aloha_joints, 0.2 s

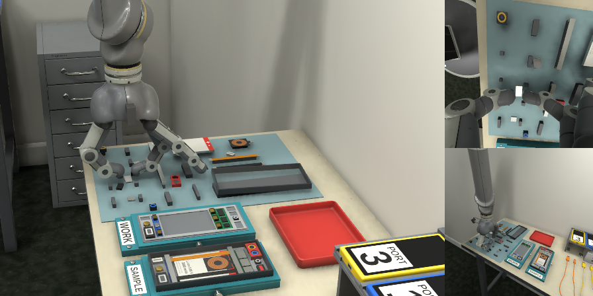R joints 15 56 -4 121 43 6 -55, 443 -133 12, 0 0 -100, 99 -13 0, 11, tips 0 -18 158, 30 119 162, 0 16 160, -30 124 157. Torso joints 913. Base. Camera 130 -1182 590, 38 81 -44, 91 -42 1
[0.255, 0.983, -0.077, 2.103, 0.748, 0.096, -0.959, 0.07, 0.000, -0.018, 0.158, 0.030, 0.119, 0.162, 0.000, 0.016, 0.160, -0.030, 0.124, 0.157, 0.913, 0.000, 0.000, 0.000]

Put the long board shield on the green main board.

[0.264, 0.997, -0.067, 2.096, 0.750, 0.084, -0.958, 0.07, 0.000, -0.018, 0.158, 0.030, 0.124, 0.156, 0.000, 0.016, 0.160, -0.030, 0.125, 0.157, 0.913, 0.000, 0.000, 0.000]
